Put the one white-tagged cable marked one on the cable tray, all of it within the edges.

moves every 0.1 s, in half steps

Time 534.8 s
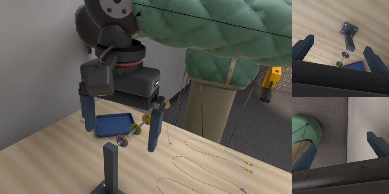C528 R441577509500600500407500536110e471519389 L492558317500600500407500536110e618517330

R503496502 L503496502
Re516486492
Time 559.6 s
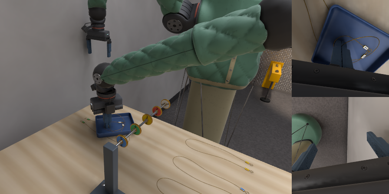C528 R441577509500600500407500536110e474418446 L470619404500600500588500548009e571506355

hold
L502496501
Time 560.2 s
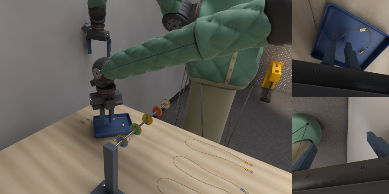C528 R441577508500600500407500536110e474418446 L470612404500600500588500548020e573502354

L510402487500510500540
L516398477500518500540
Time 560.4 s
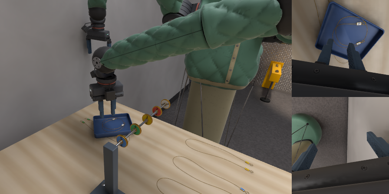C528 R441577509500600500407500536110e474418446 L471602403500600500589500545043e576496353

L522398469500522500540
L521406466500520500529
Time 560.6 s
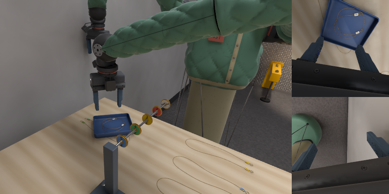C528 R441577509500600500407500536110e474418446 L472591400500600500592500538082e580491351

L519426472500516500500
L513452483500512500500
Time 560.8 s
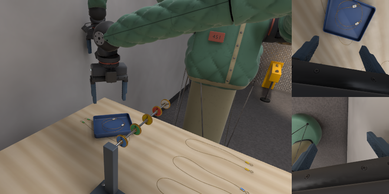C528 R441577509500600500407500536110e474418446 L474583396500600500595500532090e584487349

L507474491
L503490500
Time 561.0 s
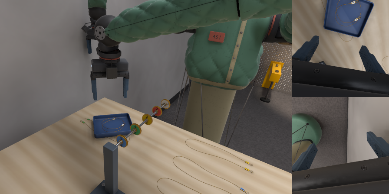C528 R441577509500600500407500536110e474418446 L475580395500600500596500530090e586486349

hold
hold
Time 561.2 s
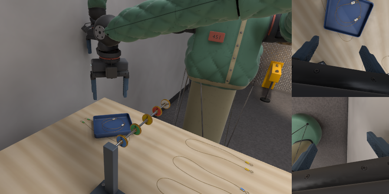C528 R441577509500600500407500536110e474418446 L475580395500600500596500530090e586486349

hold
hold
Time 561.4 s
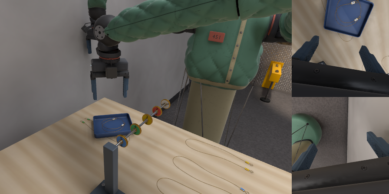C528 R441577509500600500407500536110e474418446 L475580395500600500596500530090e586486349

hold
hold
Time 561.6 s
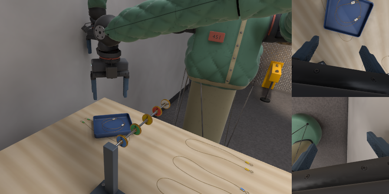C528 R441577508500600500407500536110e474418446 L475580395500600500595500530090e586486349

hold
hold
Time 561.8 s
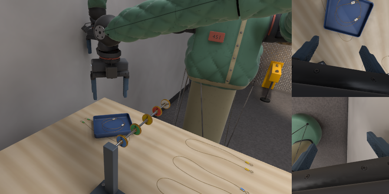C528 R441577508500600500407500536110e474418446 L475580395500600500595500530090e586486349

hold
hold
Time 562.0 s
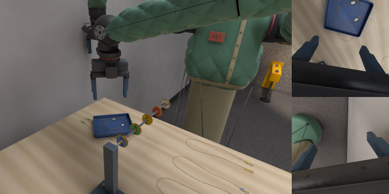C528 R441577508500600500407500536110e474418446 L475580395500600500595500530090e586486349

done
